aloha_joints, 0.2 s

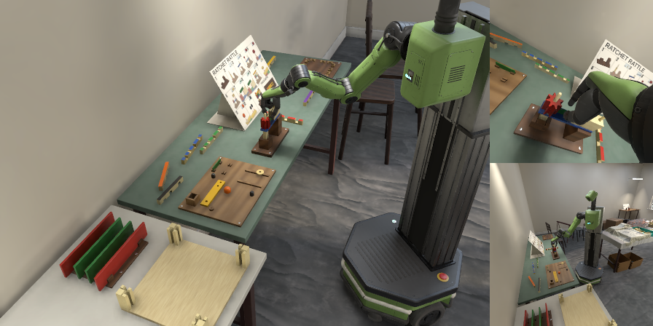R joints 12 30 117 -99 53, 501 -362 140, 10 -1 -99, 63 -77 8, 5, tips 16 33 125, 16 62 126, 7 44 73, -10 40 65. Torso joints 690. Base. Camera 1086 1135 1131, -24 -76 -61, -94 33 -5
[0.213, 0.520, 2.035, -1.735, 0.927, 0.06, 0.016, 0.033, 0.125, 0.016, 0.062, 0.126, 0.007, 0.044, 0.073, -0.010, 0.040, 0.065, 0.690, 0.000, 0.000, 0.000]

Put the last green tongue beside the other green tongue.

[0.299, 0.536, 2.044, -1.826, 0.891, 0.06, 0.016, 0.032, 0.125, 0.016, 0.062, 0.126, 0.007, 0.044, 0.073, -0.010, 0.041, 0.066, 0.690, 0.000, 0.000, 0.000]
